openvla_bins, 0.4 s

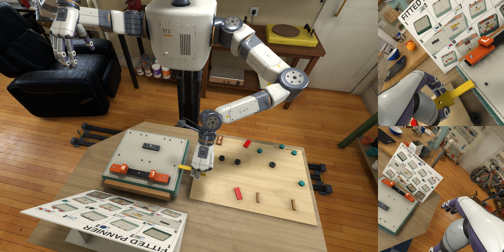R -368 -244 609, 1 62 78, -21 77 -61, 96, tips 15 -12 123, 21 106 124, 4 106 125, -13 107 122, -28 104 102. L 34 177 714, 0 63 78, 24 -76 61, 26, tips 15 -27 124, 24 -68 125, 7 -68 124, -10 -43 56, -22 -42 51. Base. Camera 772, -1 -62 -78

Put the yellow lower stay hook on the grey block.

128 128 128 128 128 128 255 128 128 128 128 128 128 128 128 128 128 128 128 128 128 128 70 85 129 128 123 128 30 128 128 128 128 128 128 128 128 128 128 128 128 128 128 128 128 128 128
